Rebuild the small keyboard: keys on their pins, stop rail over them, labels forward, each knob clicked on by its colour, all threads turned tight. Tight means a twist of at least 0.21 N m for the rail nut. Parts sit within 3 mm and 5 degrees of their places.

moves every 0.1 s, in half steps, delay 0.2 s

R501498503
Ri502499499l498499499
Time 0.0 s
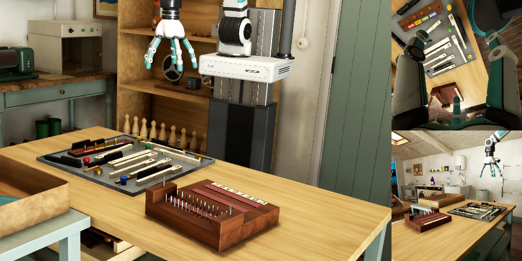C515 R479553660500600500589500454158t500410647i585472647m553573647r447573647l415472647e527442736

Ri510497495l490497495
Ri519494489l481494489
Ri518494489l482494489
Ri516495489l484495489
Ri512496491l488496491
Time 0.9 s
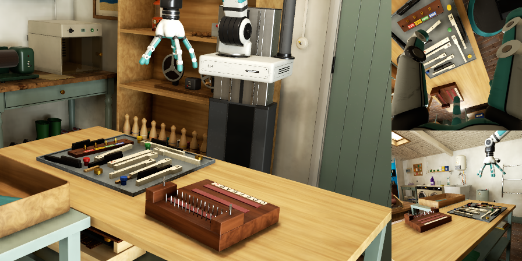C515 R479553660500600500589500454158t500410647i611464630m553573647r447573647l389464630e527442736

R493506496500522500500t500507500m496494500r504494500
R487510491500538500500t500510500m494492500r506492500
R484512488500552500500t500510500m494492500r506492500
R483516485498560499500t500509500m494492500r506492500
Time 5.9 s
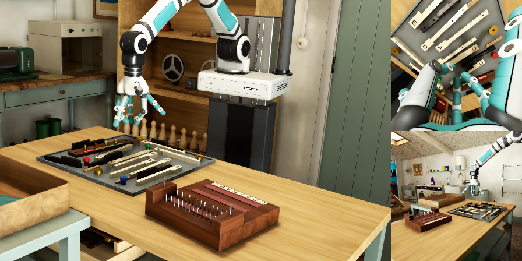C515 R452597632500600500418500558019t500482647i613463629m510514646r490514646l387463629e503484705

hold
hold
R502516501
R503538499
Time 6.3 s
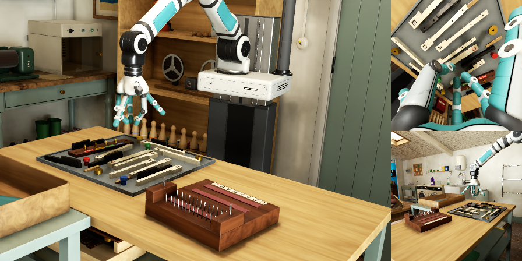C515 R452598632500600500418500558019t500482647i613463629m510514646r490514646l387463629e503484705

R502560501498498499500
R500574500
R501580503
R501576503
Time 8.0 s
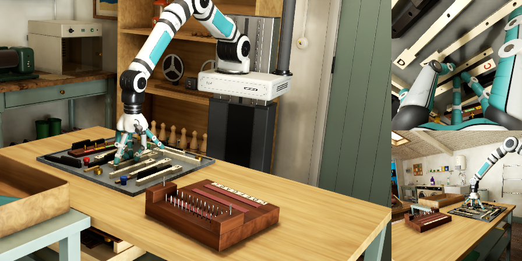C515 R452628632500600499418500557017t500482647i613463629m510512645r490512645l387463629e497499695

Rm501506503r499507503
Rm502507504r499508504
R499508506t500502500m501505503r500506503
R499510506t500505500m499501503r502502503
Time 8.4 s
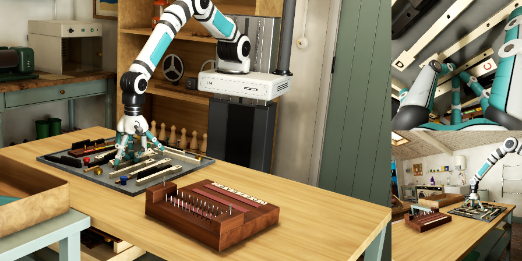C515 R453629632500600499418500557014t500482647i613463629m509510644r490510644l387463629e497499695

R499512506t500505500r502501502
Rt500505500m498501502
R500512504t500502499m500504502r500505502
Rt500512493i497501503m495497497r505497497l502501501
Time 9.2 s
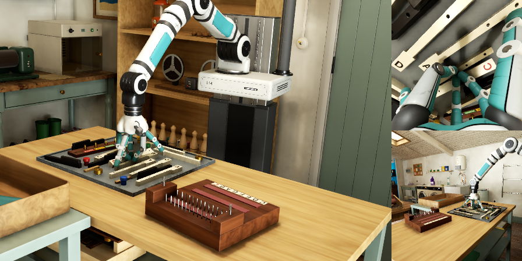C515 R452629632500600499418501557003t500491644i608465633m506508644r494508644l392465633e497499695

R500470504t500521484i494502505m488484486r511485487l506502505
R501448503t500522483i494502504r512484486l506502504
R501430503i494502504m488483485l506502504
R501412503t500523482i493502504m487483485r512483485l506502504
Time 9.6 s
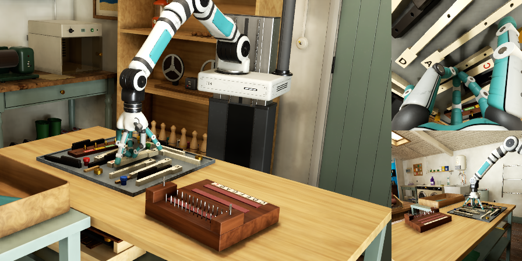C515 R452622632500600499418501557003t500491644i601468639m506508644r494508644l399467639e498495697

R504402497500502500500i493502504l507502504
R516406477500504500500i494502504
R535422452501506498500i494502503
R550450431501506498500l504501502
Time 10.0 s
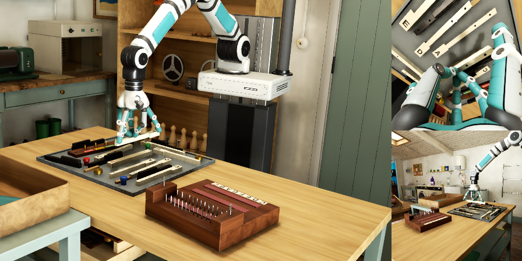C515 R455602629500600499419501559003t500492644i594470643m506508644r494508644l406469643e503486702

R559474422501508498500
R563488417501510498500
R562494415500508500500i499500500l502501501
R560498418500508500500
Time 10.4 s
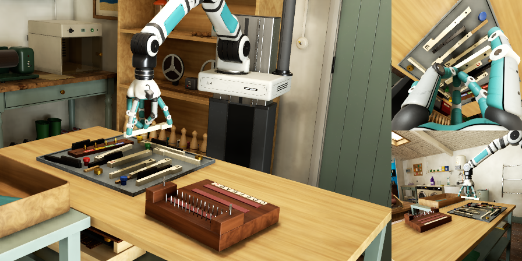C515 R468596611501600500423501564003t500492644i590471645m506508644r494508644l409470644e508490695

R558500424498508499500
R547498436498508499500
R534498454498506499500
R518498478
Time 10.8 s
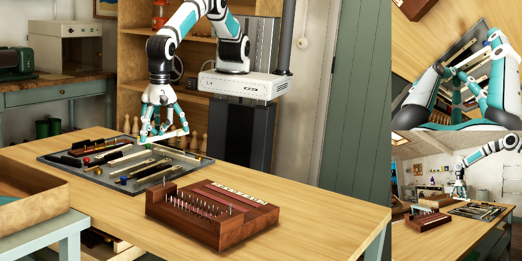C515 R479597596501600500427501568003t500492644i589471645m506508644r494508644l410471645e513500686

hold
hold
hold
R499498502
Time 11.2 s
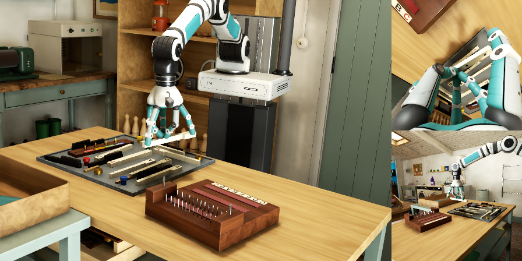C515 R481597593501600500427501569003t500492644i589471645m506508644r494508644l410471645e514502684

B505506500
B512516500
B521527500
B528536500
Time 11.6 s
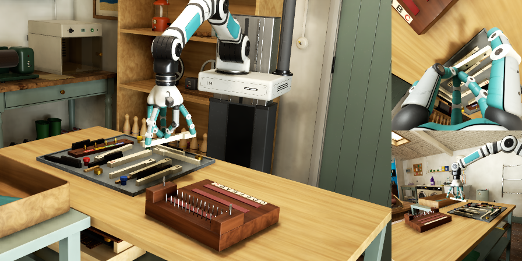C515 R482596590502600499427502569003t500492644i589471645m506508644r494508644l410471645e515502681

B534543500
B536547500
B537547500
B535544500
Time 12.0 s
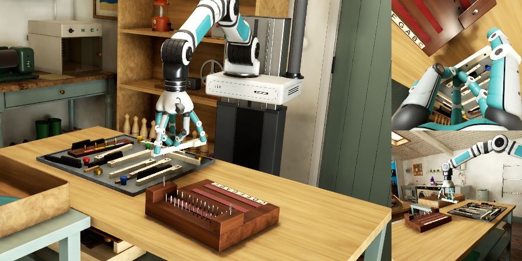C515 R492597568501600500427501569003t500492644i589471645m506508644r494508644l410471645e525502660

B530539500
B524532500
B517522500
B509511500
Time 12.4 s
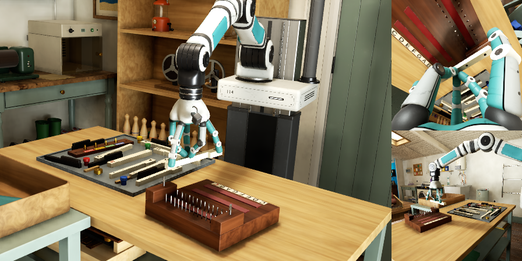C515 R503597547501600500427501569003t500492644i589471645m506508644r494508644l410471645e534501640

hold
hold
hold
hold
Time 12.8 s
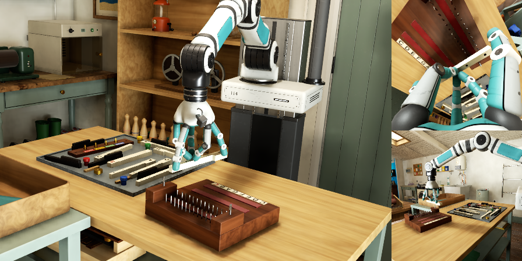C515 R503596546501600499427501569003t500492644i589471645m506508644r494508644l410471645e536501637

hold
hold
hold
R498500504
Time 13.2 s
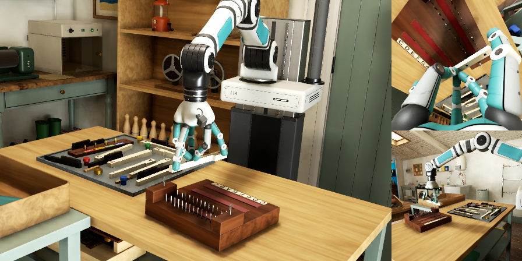C515 R503597545501600500427501569003t500492644i589471645m506508644r494508644l410471645e536502637

R496514504
R494532504
R494550504
R496558503
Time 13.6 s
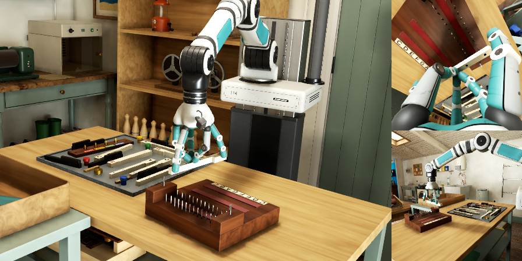C515 R503600545501600500427501569003t500492644i589471645m506508644r494508644l410471645e535504636

R498554504
R499538502
R499520502
hold
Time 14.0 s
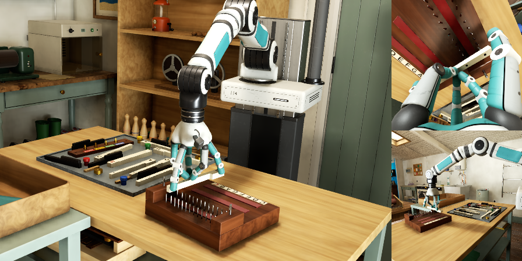C515 R502613545501600500427501569003t500492644i589471645m506508644r494508644l410471645e534509634

R500498504
hold
R498496504
R499490502501500503500
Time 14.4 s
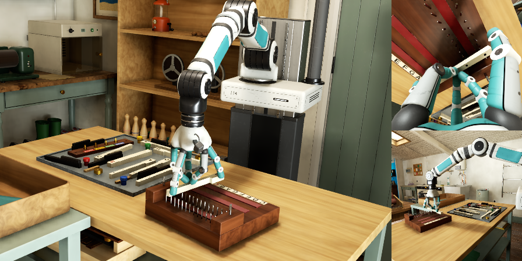C515 R502613545501600500427501569003t500492644i589471645m506508644r494508644l410471645e534509633

R499486502502500505500
R499490502502500505500
R499496502502498505500
hold
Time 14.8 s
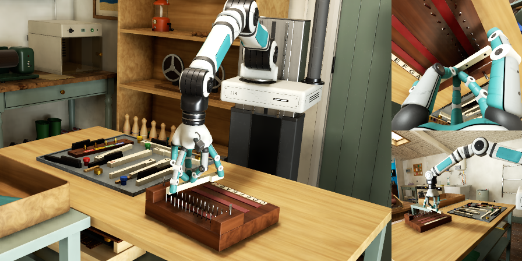C515 R502611545498600501427498569003t500492644i589471645m506508644r494508644l410471645e535509633

R498498504502500501500
R498498504
hold
hold
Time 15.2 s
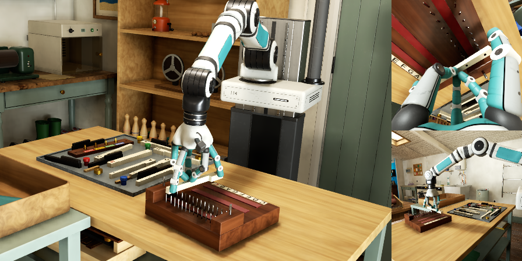C515 R502611545497600502427496568003t500492644i589471645m506508644r494508644l410471645e535509633

R501500503
R502502501503502499500
R502502501
R499504502
R498504504
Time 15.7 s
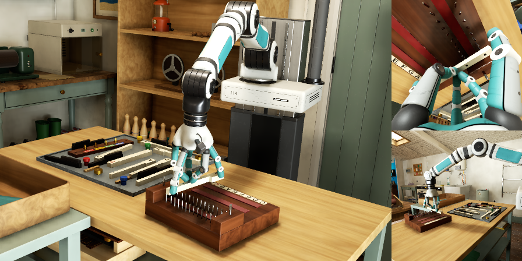C515 R502612545497600504428496569003t500492644i589471645m506508644r494508644l410471645e535511632

R498506504
R501508503
R501508503
R500508504
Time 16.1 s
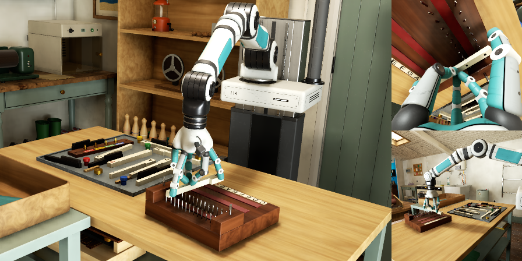C515 R502614545497600503428496569003t500492644i589471645m506508644r494508644l410471645e535512632

R498508504
R498506504
R499506502
R501508503
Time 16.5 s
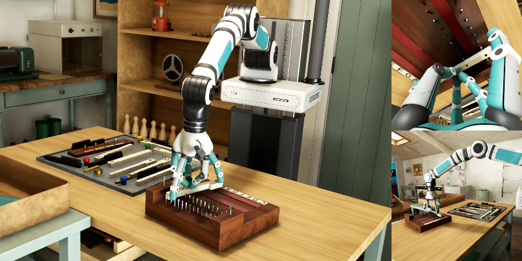C515 R502616545497600503428496569003t500492644i589471645m505508644r494508644l410471645e535513632

R501506503
R499502502
R499500502
hold
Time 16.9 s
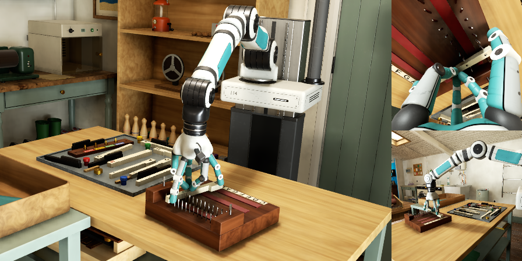C515 R502618545497600504428496569003t500492643i589471645m505508644r494508644l410471645e535514631

hold
Rt500520485i502499499m489484486r511485487l499500499
R499500502t500509494i510497495m495493494r505493495l490497494
Rt500495501i518494489m503503500r498503501l483494489
Rt500490503i517495489m505506502r495506502l483494489
R500494504t500488504i512496491l488496491
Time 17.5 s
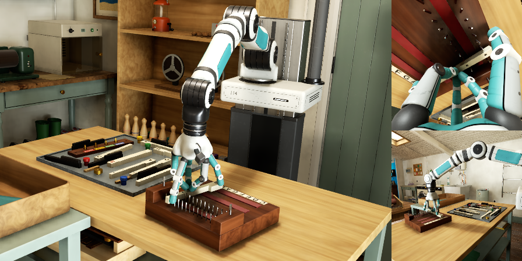C515 R502618545497600504428496569003t500492643i594469642m506508644r494508644l405469642e535514631

R500488504t500493503i509497493r497505502l491497493
R499480502t500498501i506498495
R498474504
R493460510
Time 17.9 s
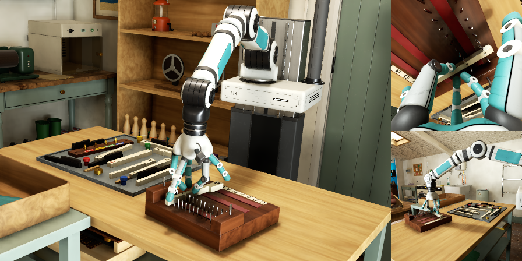C515 R502616545497600503427496569020t500481647i612464630m510514646r490514646l388464630e535513631

R485450522i502500498
R469454545498498499500i503499497
R453468568498496499500
R442478581498496499500
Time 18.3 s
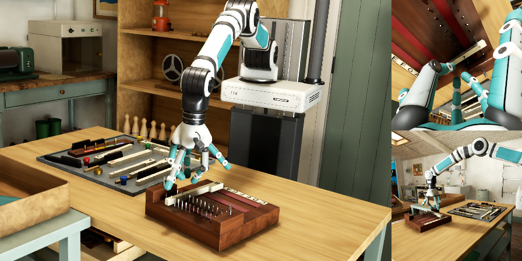C515 R499608550497600503427496568020t500482647i611464631m510514646r489515646l387463629e534504636

R441486584501496498500i502499498
R441492584501496498500
R441494583500496500500
R441496584498496499500
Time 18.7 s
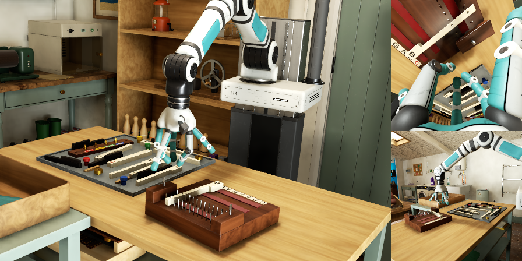C515 R487605565498600502425497566020t500482647i612464630m510514646r489515646l387463629e529493646

R441498584498494499500
R439500584
R440504582501496498500
R441510583501496498500
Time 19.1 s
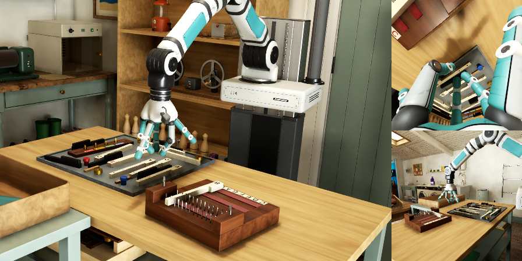C515 R473604585499600500423499563020t500482647i613463629m510514646r489515646l387463629e524486655

R441516583500496500500i499500500
R443526579500496500500
R448536575500496500500
R458554562500496500500i503499497
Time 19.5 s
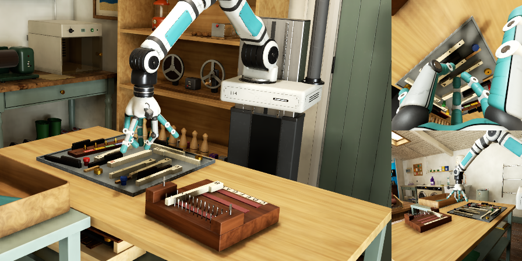C515 R460608603500600500420500561020t500482647i611464631m510514646r489515646l387463629e517485662

R469564545i504499496
R483560525500498500500i504499496
R495544511i504499496
R501522503
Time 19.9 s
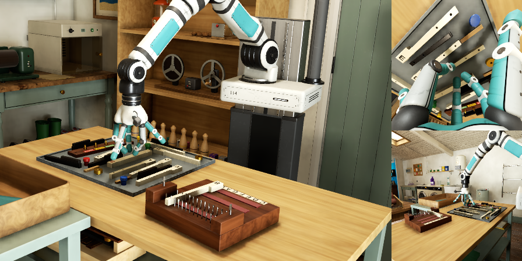C515 R452621613500600500419500559020t500482647i610464632m510514646r489515646l387463629e510491663

Ri504499496
R502498501
hold
R502502501
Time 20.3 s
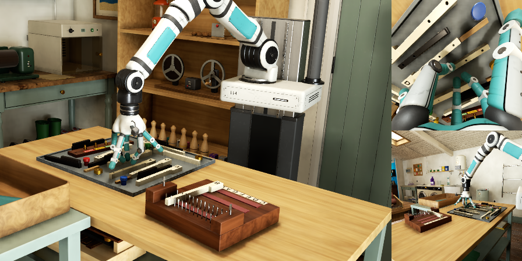C515 R452624613500600500419500559020t500482647i611464631m510514646r489515646l387463629e509492663

R502512501
R501520498
R500524500
R502522501
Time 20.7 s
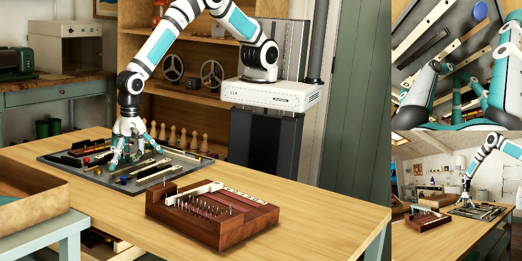C515 R452628613500600500419500559020t500482647i611464631m510514646r489515646l387463629e508494662

R501512503
R502502501
hold
hold
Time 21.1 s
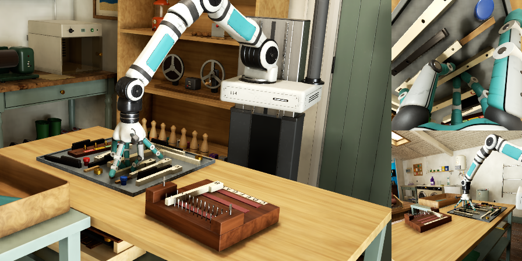C515 R453630613500600500419500559020t500482647i611464631m510514646r489515646l387463629e507496661

R501500503t500502499i502499498m499499500r501499500
R499502502t500506499m498497500r503496500
Rt500505500
Rt500504500m497496500r503496500
Rt500499500m500499500r503496500
Rt500510494i501500499m495492495r506492495l502501502
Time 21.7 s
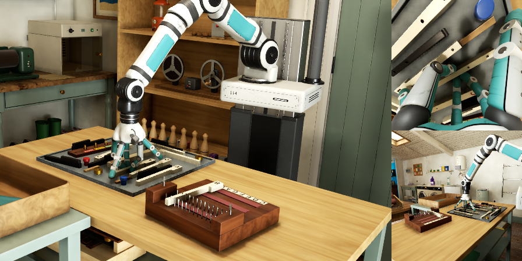C515 R452631613500600500419500559013t500486647i611464631m509512647r491512647l387463629e507496661

R502494501t500521486i498501502m489485488r511484488l504502504
R502486501t500529478i495502504m485480482r514479481l506502505
R501476503i493502505l506502505
R501468503i493502505m487480484l506502505
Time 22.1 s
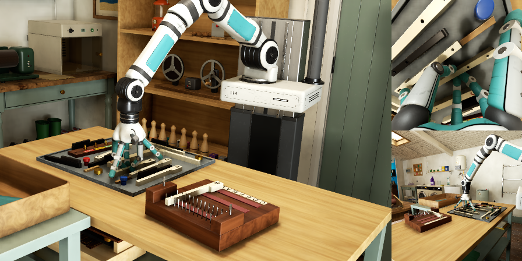C515 R452630613500600500419500559008t500487646i609465633m507510645r494510646l389464631e507495661

R503452499t500527480i494502504l506502505
R508436493i494502504l506502505
R521426475500502500500i494502504l506502504
R536426455i493502504m488480484l503501502
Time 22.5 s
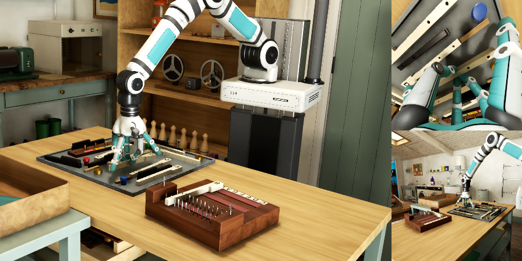C515 R453620612500600500419500559008t500488645i600467639m506510645r494510646l397467638e511490663

R550438435500504500500i493502504r512479482
R558456424501504498500i494502503l503501502
R562470419499504497500i495502502
R562480419498504499500
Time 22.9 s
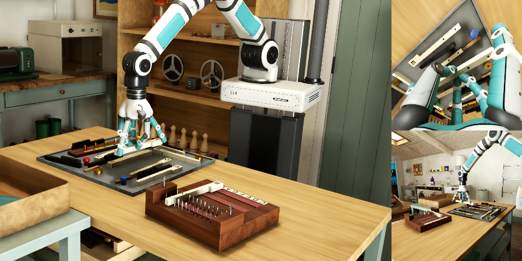C515 R461608601500600500420500561008t500488645i594469643m507510645r494510646l401468640e519485661

R565488418500504500500
R565492418500504500500
R565496418499506497500
R563498417m489480484r511478482
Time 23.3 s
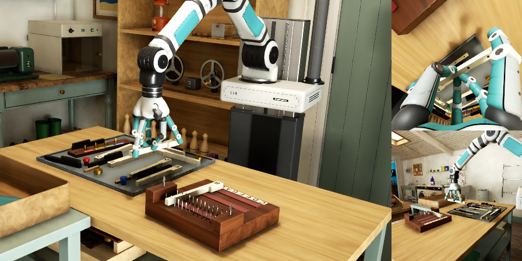C515 R475604583500600500422500563008t500488645i589471645m507510645r494510646l404469642e525488653

R563500417498504499500
R563502417498504499500
R563504417498504499500
R562508419500504500500
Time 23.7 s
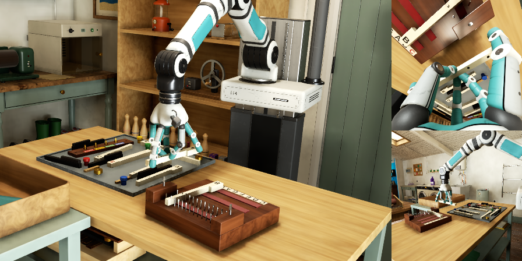C515 R491604561501600500425501566008t500488645i589471645m507510645r494510646l404469642e530495643

R560514423500504500500
R554522431498504499500
R536532453
R517534479m490479485r510477483
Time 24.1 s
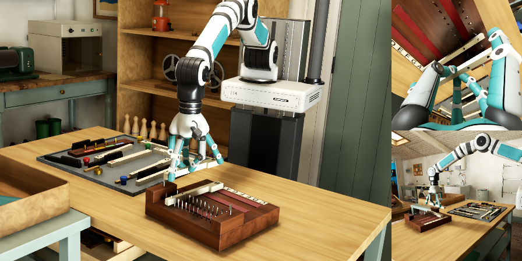C515 R505608544501600501427501568008t500488645i589471645m507510645r494510646l404469642e536508633

R504520496
R500504500
hold
R498498504
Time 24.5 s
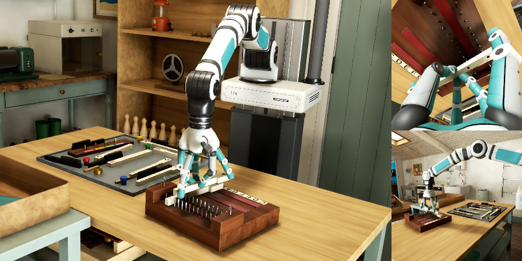C515 R507613540501600500427501569008t500488645i589471645m507510645r494510646l404469642e536513631

hold
R501502503500502500500
R501506503503504499500
R501508503503504499500
R499506502
